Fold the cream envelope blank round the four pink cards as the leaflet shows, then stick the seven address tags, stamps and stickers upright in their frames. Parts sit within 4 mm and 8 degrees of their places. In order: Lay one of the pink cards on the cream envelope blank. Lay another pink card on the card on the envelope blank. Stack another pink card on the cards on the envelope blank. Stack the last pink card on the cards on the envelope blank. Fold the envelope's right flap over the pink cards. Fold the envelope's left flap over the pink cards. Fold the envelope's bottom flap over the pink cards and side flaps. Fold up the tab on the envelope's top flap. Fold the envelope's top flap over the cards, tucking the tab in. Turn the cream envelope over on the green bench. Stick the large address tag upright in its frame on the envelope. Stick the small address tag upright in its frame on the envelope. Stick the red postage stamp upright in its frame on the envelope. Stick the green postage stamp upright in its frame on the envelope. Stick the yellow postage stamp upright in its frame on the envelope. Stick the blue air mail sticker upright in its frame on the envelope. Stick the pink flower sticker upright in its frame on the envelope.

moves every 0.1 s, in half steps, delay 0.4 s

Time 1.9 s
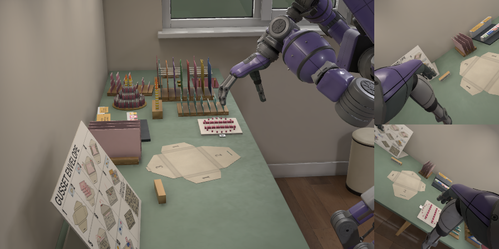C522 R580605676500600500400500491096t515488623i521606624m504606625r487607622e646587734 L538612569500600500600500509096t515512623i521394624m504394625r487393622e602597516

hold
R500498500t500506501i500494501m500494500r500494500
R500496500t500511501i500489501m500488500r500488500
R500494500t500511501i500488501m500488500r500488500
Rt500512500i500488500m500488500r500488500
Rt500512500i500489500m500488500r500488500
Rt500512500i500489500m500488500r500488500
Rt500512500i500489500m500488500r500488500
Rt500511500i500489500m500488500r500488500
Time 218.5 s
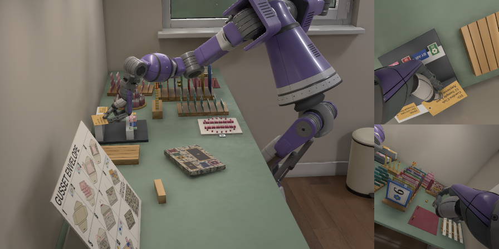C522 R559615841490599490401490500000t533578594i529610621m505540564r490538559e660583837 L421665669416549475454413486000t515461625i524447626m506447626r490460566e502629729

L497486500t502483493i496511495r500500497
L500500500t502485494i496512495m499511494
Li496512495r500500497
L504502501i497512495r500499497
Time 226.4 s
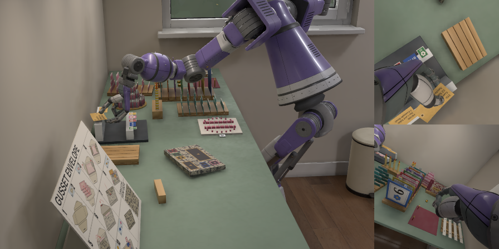C522 R559615841490599490401490500000t533578594i529610621m505540564r490538559e660583837 L420661666416549477448415511022t515471625i524434626m507435626r490460566e503632726

hold
Lt500497500i500504500m500503500
L502502501502498501500t500495499i500503499m500502499
L502504501505494504500t501489497i499505498m499505498r500500498
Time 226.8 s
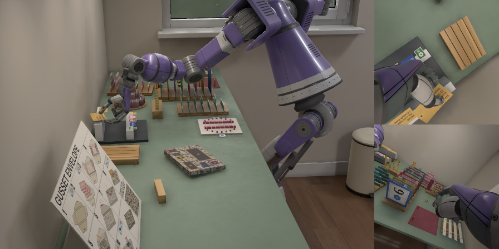C522 R559615841490599490401490500000t533578594i529610621m505540564r490538559e660583837 L420661665415548479449415512022t515471625i524434626m507435626r490460566e503633725

L504506501507492508500t500497499i500502499m500502499r500500499
L504508501510490510500t501493498i499504499m500504499r500500499
L506508502511488511500t501489496i499506499m500506498r500500497
L506508505513486513500t502485495i499508498m499507497
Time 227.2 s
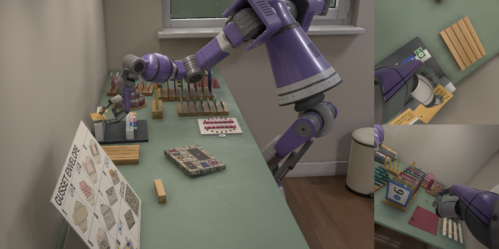C522 R559615841490599490401490500000t533578594i529610621m505540564r490538559e660583837 L420661665415548479449415511017t515469625i524437625m507437625r490460566e503633725

L505508504511486511500t499506502i501496501m500498501r500500502
L506510502511488511500t499513504i501495502m500494503e511508506
L508508503510490510500t498515504i501494502m501494503e514514501
L506506502507492508500t499507502i500498501m500495502e514516498
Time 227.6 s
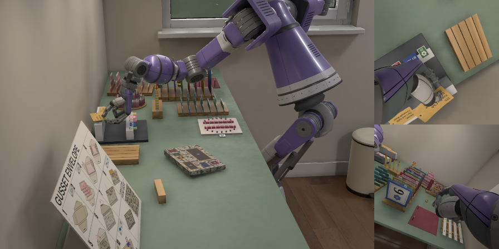C522 R559615841490599490401490500000t533578594i529610621m505540564r490538559e660583837 L421663665414544476454411502003t516460622i523442624m506442624r490460564e504633727

L503504502505494504500t500501500m500497501
Li500501500m500501500e506508495
hold
Lt500499500
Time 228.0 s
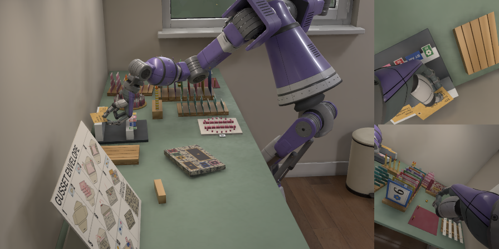C522 R559615841490599490401490500000t533578594i529610621m505540564r490538559e660583837 L422664666412539471462408491013t515467624i524438625m506440625r490460566e506634728

hold
hold
hold
L498500499t500497500i500504500m500504500e503508492
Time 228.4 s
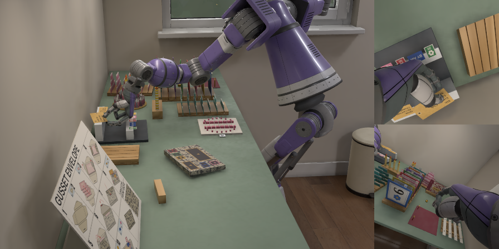C522 R559615841490599490401490500000t533578594i529610621m505540564r490538559e660583837 L422664666412538470464407488015t515468624i524438626m506438626r490460566e508636728

Lt500495500i500506500m500506500e505508491
Lt500495500i500506500m500506500
Lt500495500i500506500m500506500
Lt500495500i500506500m500506500
Lt500495500m500505499
Lt500499500m500503499
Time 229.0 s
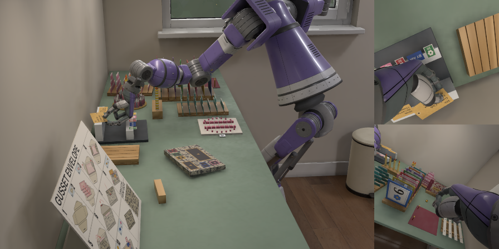C522 R559615841490599490401490500000t533578594i529610621m505540564r490538559e660583837 L422664666413538470464407488009t515465624i524442626m506442626r490460566e508637726

Lt500495498i499504498m499505497r500500499
Lt501490496i498506497m499507496r500500497
Lt501487495i498506497m499508496
Lr500500497
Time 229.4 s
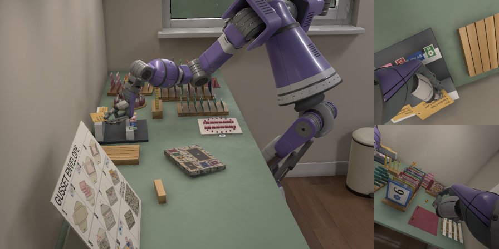C522 R559615841490599490401490500000t533578594i529610621m505540564r490538559e660583837 L422665666413538470464407488000t515461625i524447626m507446627r490460566e508637726

Li498506498r500500497
Li498507498
Lr500500497
hold
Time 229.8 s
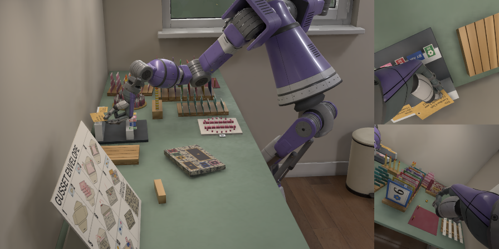C522 R559615841490599490401490500000t533578594i529610621m505540564r490538559e660583837 L422664666412538470464407488000t515460624i524449625m506447626r490460564e508637726

Lr500499497
L499500502494500498500
L499498502484500495500e512514494
L498496503476500492500r500499498e519524485
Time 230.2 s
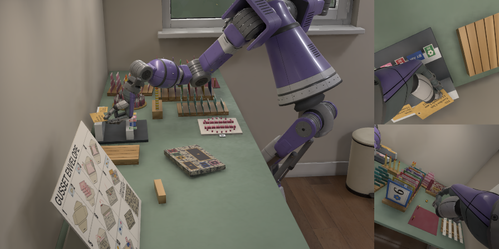C522 R559615841490599490401490500000t533578594i529610621m505540564r490538559e660583837 L422664666412538470464407488000t515459624i524449626m506448626r490460561e508637726

L498496503472500491500e520526480
L499494504469500491500
L499496504467500490500
L499496504467500490500
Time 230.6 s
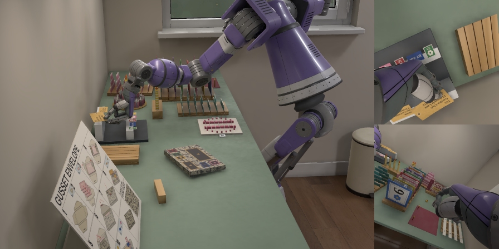C522 R559615841490599490401490500000t533578594i529610621m505540564r490538559e660583837 L422664666413538468463408493000t515459624i524449626m506448626r490459558e509638726

L499496504470500489500
L499496504472500491500
L498498503472500491500
L498498503476500492500
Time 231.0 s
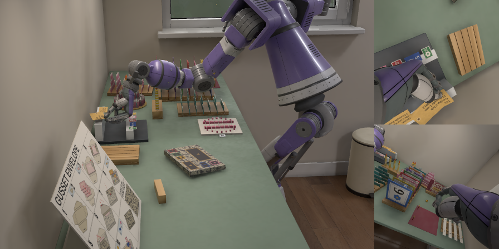C522 R559615841490599490401490500000t533578594i529610621m505540564r490538559e660583837 L422663666416536459456411513000t515459624i523449626m506448626r490458556e513642724

L498496503482500494500
L499494502487500495500e501504488
L499492502490500497500
L500494500
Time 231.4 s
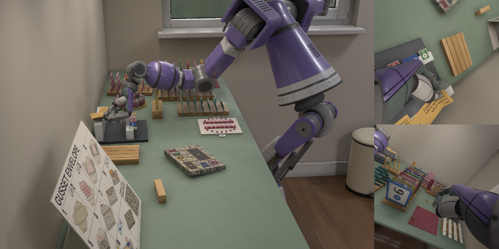C522 R559615841490599490401490500000t533578594i529610621m505540564r490538559e660583837 L422662667418532452450419531000t515460624i523449626m506448626r490458556e514643724

L499494502
L499492502
L500492503
L502494501
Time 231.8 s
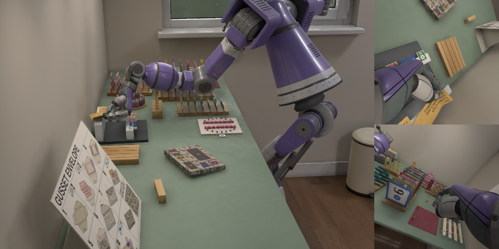C522 R559615841490599490401490500000t533578594i529610621m505540564r490538559e660583837 L421661667420530448447426540000t515460624i523449626m506448626r490458556e514644722

L500496500503500500500
hold
hold
hold
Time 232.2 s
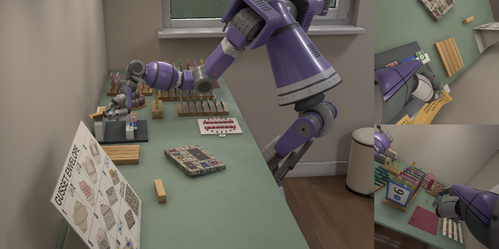C522 R559615841490599490401490500000t533578594i529610621m505540564r490538559e660583837 L421659668420530448447426540000t515460624i523449626m506448626r490458556e514643723

L499498502502500501500
L499494502503500502500
L500492503506500502500
L500490503508500503500
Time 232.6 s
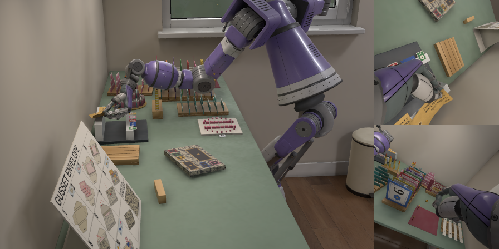C522 R559615841490599490401490500000t533578594i529610621m505540564r490538559e660583837 L421659668420530449446425539000t515460624i523449626m506448626r490458556e514643723

L499490502510500503500
L499490502510500503500
L500490500512500504500
L501490498516500505500
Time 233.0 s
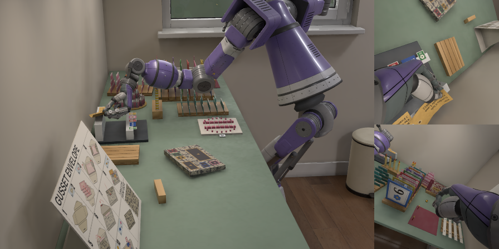C522 R559615841490599490401490500000t533578594i529610621m505540564r490538559e660583837 L421658668419530449447424538000t515460624i523449626m506448626r490458556e514643723

L501490496521500506500
L501490496524500508500
L503492492525500510500
L503492492528500509500
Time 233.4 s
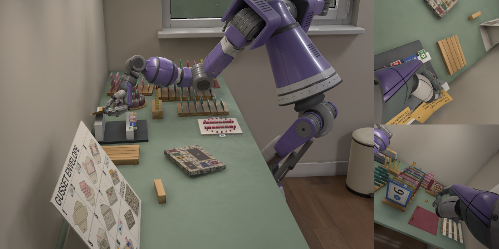C522 R559615841490599490401490500000t533578594i529610621m505540564r490538559e660583837 L421656668419532452449420532000t515460624i523449626m506448626r490458556e513641724

L502492491528500509500
L503492492527500508500e488494493
L502492494524500508500
L501494496524500508500
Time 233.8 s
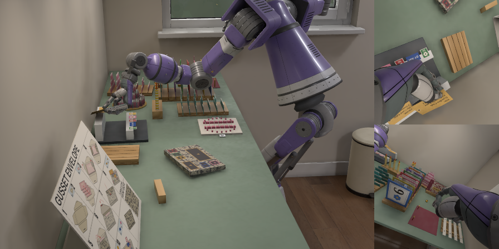C522 R559615841490599490401490500000t533578594i529610621m505540564r490538559e660583837 L421654667417535457454413518000t515460624i523449626m506448626r490458556e511640725

L500496497522500507500
L501498498516500505500
L501496498510500503500
L501498498506500502500t500487495i499506497m499505497r500499500
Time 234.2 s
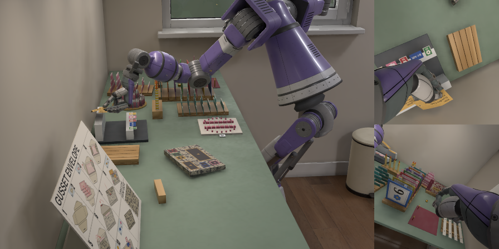C522 R559615841490599490401490500000t533578594i529610621m505540564r490538559e660583837 L422653666414537464460408500000t515460624i523449626m506448626r490458556e508638725

hold
hold
hold
L503496502
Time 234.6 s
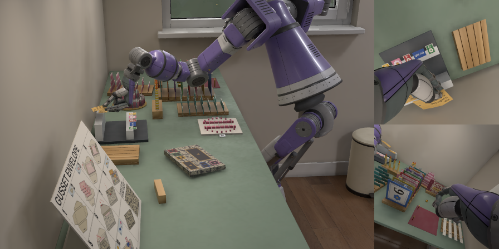C522 R559615841490599490401490500000t533578594i529610621m505540564r490538559e660583837 L422652666413538469464407488000t515460624i523449626m506448626r490458556e506636724

L510490503
L520484503
L533480500
L547482488501500496500
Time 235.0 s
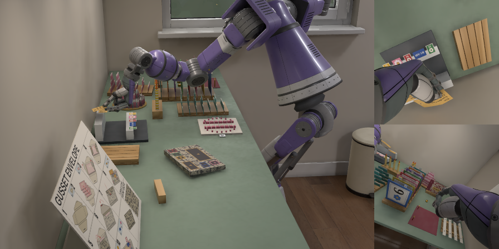C522 R559615841490599490401490500000t533578594i529610621m505540564r490538559e660583837 L422652666412537469465407487000t514459624i524449625m506448625r490457556e506636724

L558486471502498494500
L566492458504496495500
L572494450505496494500e507516475
L572494450503498492500e505516468
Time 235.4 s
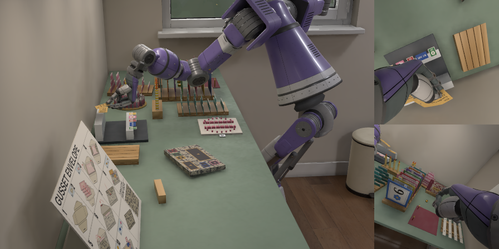C522 R559615841490599490401490500000t533578594i529610621m505540564r490538559e660583837 L426649666412537470465407487000t514459624i524449625m506448625r490457556e507636726

L573496448503498492500e499512472
L575496449503496492500e487498485
L575496449503496492500e476484492
L574498451503496492500e465472496
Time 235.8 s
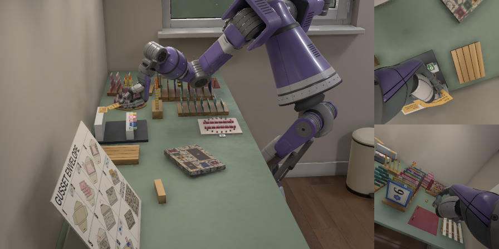C522 R559615841490599490401490500000t533578594i529610621m505540564r490538559e660583837 L440647659415542469461409484000t514459624i524449625m506448625r490457556e508638723

L571504451503496492500e459464494
L573510453505496491500e455458490
L574512454505496491500e455456483
L576518455505494491500e456456476
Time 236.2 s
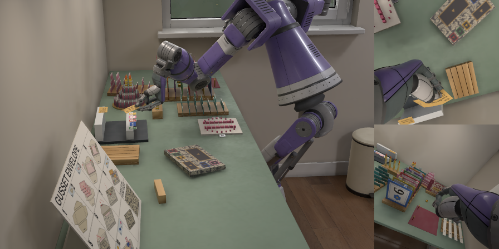C522 R559615841490599490401490500000t533578594i529610621m505540564r490538559e660583837 L456646648417547468457412482000t514459624i524449625m506448625r490457556e506638719

L573522455505494491500e457456467
L572526457506496489500t502487496m500506498e459454458
L572526457506496489500e459452448
L574528457506494489500e463450440
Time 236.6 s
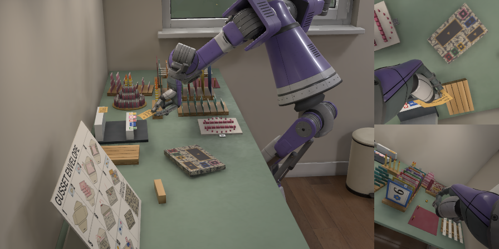C522 R559615841490599490401490500000t533578594i529610621m505540564r490538559e660583837 L472648638421552468453415478000t514459624i524449625m506448625r490457556e497630717

L573528458505494491500e468450434
L574528457503496490500e471446424
L573528458504496488500e484462419
L569528460506496489500
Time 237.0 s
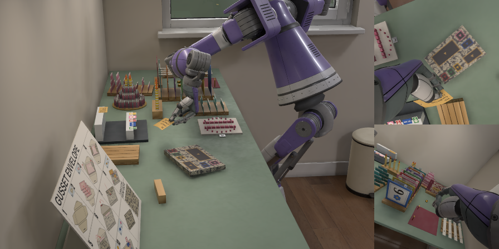C522 R559615841490599490401490500000t533578594i529610621m505540564r490538559e660583837 L488653629425558468449419473000t515459624i524449625m506448626r490457556e488621708

L561528464505496491500
L542528475503496492500
L524528486
L511526493
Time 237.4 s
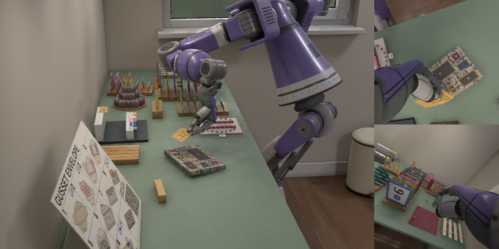C522 R559615841490599490401490500000t533578594i529610621m505540564r490538559e660583837 L503659620430564468444423468000t515459624i524449625m506448626r490457556e483611692

L507522498
L509520502
L510516503
L512516501
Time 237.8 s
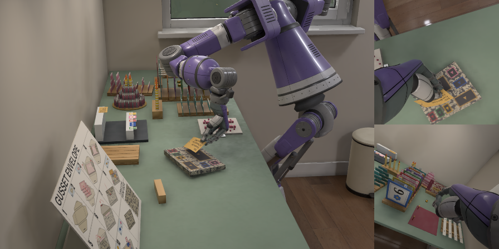C522 R559615841490599490401490500000t533578594i529610621m505540564r490538559e660583837 L513665615434568468442427465000t515459624i524449625m506448626r490457556e485613683

L510514500
L507512501
L504506501
hold
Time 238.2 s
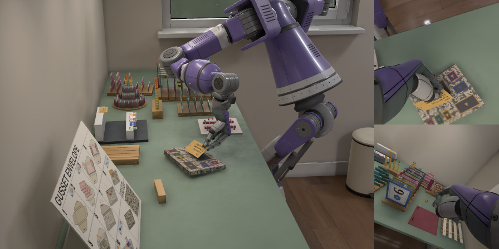C522 R559615841490599490401490500000t533578594i529610621m505540564r490538559e660583837 L515670615434568468442427465000t515459624i524449625m506448626r490457556e486614682

hold
hold
L500500500500504500500
L499500502501506498500t501490496i498505498m500505497
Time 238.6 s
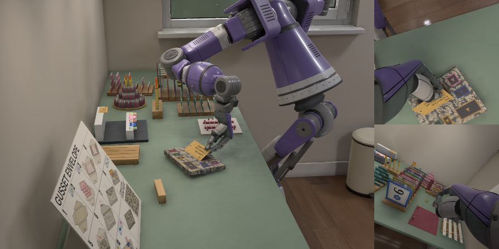C522 R559615841490599490401490500000t533578594i529610621m505540564r490538559e660583837 L517672615434568468442427465000t515459624i524449625m506448626r490457556e487615681

L497500500501504496500t500497499i499502499m500502499
L496500499499500494500t500501500i500499500m500499500
L497500498501500493500t500501500i500499500m500498500
L497498498502500491500m500499500
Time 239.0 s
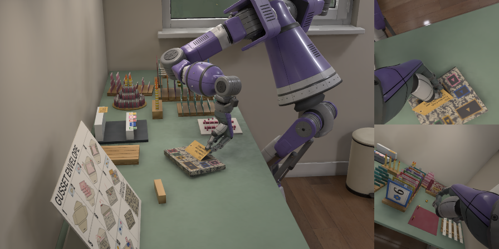C522 R559615841490599490401490500000t533578594i529610621m505540564r490538559e660583837 L517672615434568469441427466000t515459624i524449625m506448626r490457556e487615681

L497498498502498491500t500501500i500499500m500499500
L496500499502498491500t500502500i500498500m500497500
L496500499503500490500t500509500i500492500m499490500r500501503
L496500499504500485500t500502500i500497500m499495500r500502505
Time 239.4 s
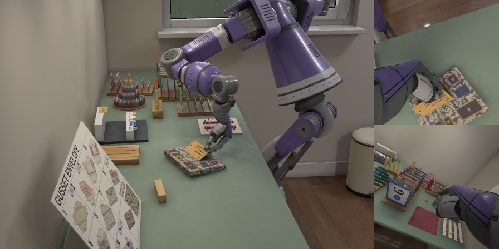C522 R559615841490599490401490500000t533578594i529610621m505540564r490538559e660583837 L516672615436571470437430466000t515461624i524447626m506446626r490457556e487616682

L494500498505498484500t500506500i500493500m499492499r500502506
L494502498506498482500t500506500i500492500m500490498r500501505
L495504496509500479500r500501504
L497506498511500476500m501493499r500501503
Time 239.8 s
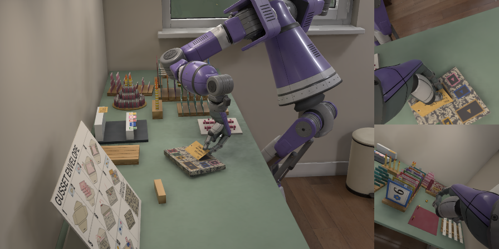C522 R559615841490599490401490500000t533578594i529610621m505540564r490538559e660583837 L515672615442576471433435464009t515465625i524443625m506440626r490458558e486616684

L497506498514500475500r500500502
L496506499513500477500
L497506498513500477500m500501501r500500501
L497508498512500479500m500503501
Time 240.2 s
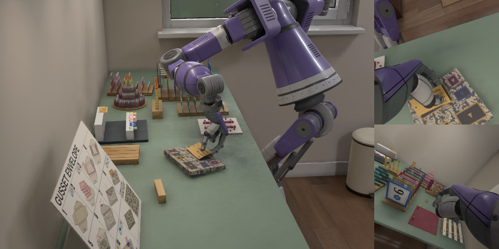C522 R559615841490599490401490500000t533578594i529610621m505540564r490538559e660583837 L515673614454585475424448460024t514471625i524435625m506430624r490460564e486617685

L497506498509500482500m500504501
L497504500505500487500
L500502500503500492500m500503501
hold
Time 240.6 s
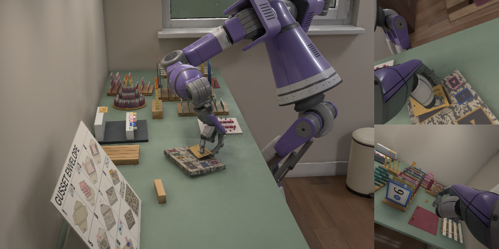C522 R559615841490599490401490500000t533578594i529610621m505540564r490538559e660583837 L515675614470594484417466456026t514472624i524434625m506429625r490460566e487618684

L500500500m500502500
hold
hold
hold
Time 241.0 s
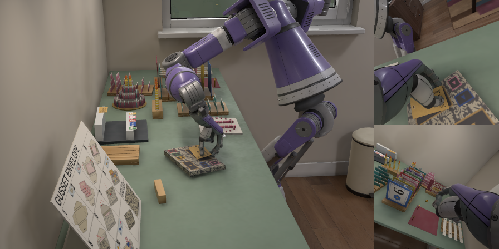C522 R559615841490599490401490500000t533578594i529610621m505540564r490538559e660583837 L515676614478597488414475455024t514472625i524434625m506433625r490460566e488619683

hold
hold
L500500500500496500500
L500500500502492501500
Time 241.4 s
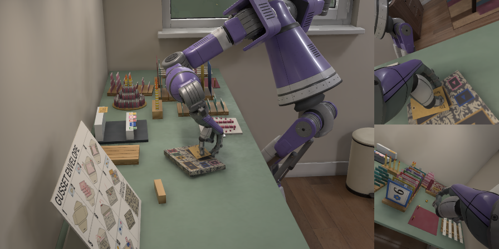C522 R559615841490599490401490500000t533578594i529610621m505540564r490538559e660583837 L515676614478597488414475455023t514472625i524434625m506434625r490460566e488619683

L500502500502488501500
L503502500500482500500
L503500500500480500500
L503498500502480501500
L501500498502486501500
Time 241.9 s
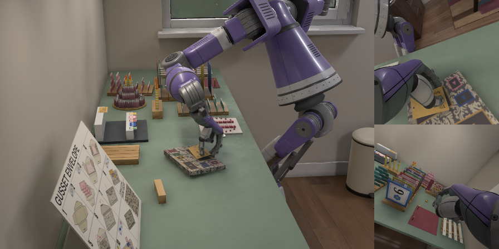C522 R559615841490599490401490500000t533578594i529610621m505540564r490538559e660583837 L515676614478597488416475453023t514472625i524434625m506434625r490460566e488619682

L501500498502490501500
hold
L500500500500498500500m500500499
hold
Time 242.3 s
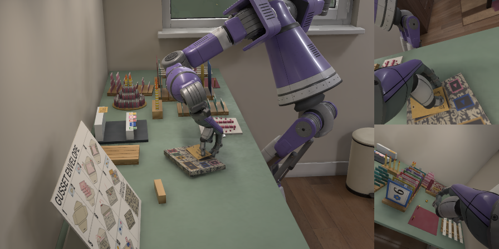C522 R559615841490599490401490500000t533578594i529610621m505540564r490538559e660583837 L515676614479597485423475441023t514472625i524434625m506434625r490460566e488617680

Lm500499500
hold
L500500500501500498500
L500500500502500497500
